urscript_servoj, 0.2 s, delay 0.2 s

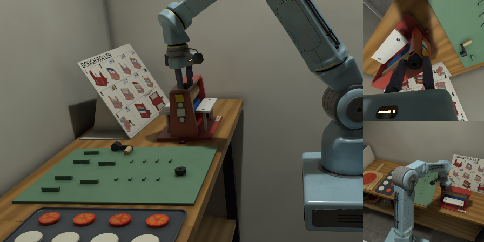R joints -15 24 -37 99 -5 74 -21, 529 -98 182, 0 0 -100, 45 89 0, 36. Torso joints 497. Base. Camera 189 1203 469, 25 -93 -29, -97 -23 -11
servoj([-0.2650, 0.4120, -0.6404, 1.7199, -0.0857, 1.2951, -0.3596])
rq_move(128)
set_torso([0.497])
set_base([0.000, 0.000, 0.0000])

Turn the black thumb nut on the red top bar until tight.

servoj([-0.1165, 0.3386, -0.4222, 1.7774, -0.1862, 1.2378, -1.1441])
